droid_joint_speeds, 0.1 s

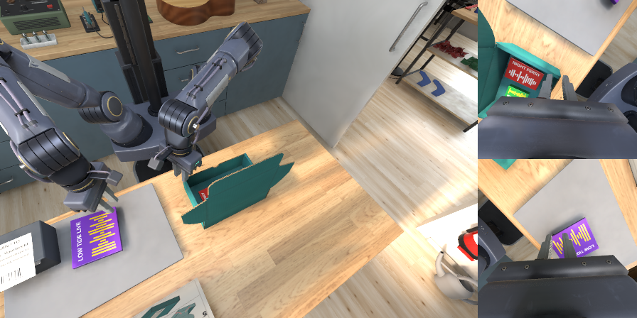R joints 34 15 43 95 -27 72 -44, 454 -254 127, 10 9 -99, 85 -52 4, 20. L joints -16 41 36 79 -35 78 -8, 451 -54 125, 4 -11 -99, -91 -42 1, 20. Torso joints 388. Base. Camera 799 -123 714, -45 35 -82, 50 86 10

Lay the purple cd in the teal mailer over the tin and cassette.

[0.50, -0.06, -0.08, -0.21, 0.12, 0.20, -1.33, 0.82, -0.46, 0.49, 0.03, -0.59, -0.14, 0.22, -0.34, 0.82, 0.000, 0.000, 0.000, 0.00]
